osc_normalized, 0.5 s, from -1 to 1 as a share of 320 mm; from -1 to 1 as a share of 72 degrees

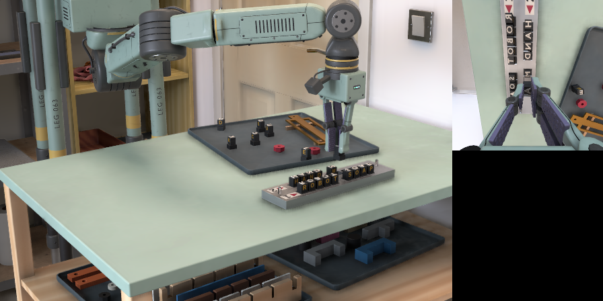R 780 299 83, 0 0 -100, -98 -21 0, 12. Base. Camera 2009 -460 534, -88 37 -31, 39 92 -2

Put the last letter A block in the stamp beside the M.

[0.001, 0.001, -0.084, 0.000, 0.000, 0.000, 0.87, 0.000, 0.000, 0.000]
